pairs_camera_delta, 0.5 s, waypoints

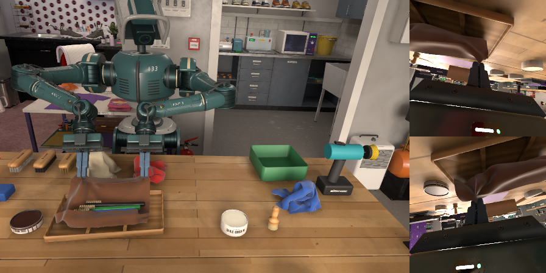R -372 111 850, 9 94 -32, 98 -3 18, 2. L -189 115 884, 5 95 -32, 99 -1 13, 2. Base. Camera 604, 6 -90 -43

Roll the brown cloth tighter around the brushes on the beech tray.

R: position x=-3 y=-8 z=+43 rotation rx=-0.9 ry=-1.4 rz=-0.4 grip=-2 | L: position x=-1 y=-5 z=+37 rotation rx=+0.0 ry=-0.9 rz=-0.3 grip=+2 | base forward=+0 left=+0 turn_left=+0.0
